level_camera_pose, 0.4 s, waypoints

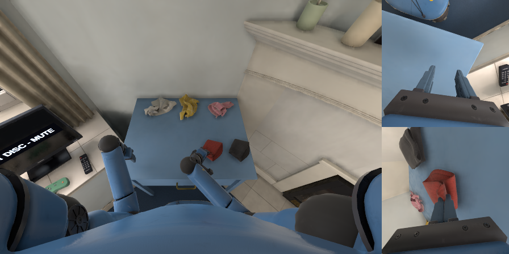R 90 763 329, 45 69 56, -42 72 -55, 5. L -342 742 278, -3 100 6, -99 -3 -10, 50. Base. Head 0 56. Camera 979, 0 83 56, 100 0 0
R523691332545569556458572445005 L415686319497600506401497490050 B500500500 E500500

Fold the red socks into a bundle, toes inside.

R521692331545569556458572445016
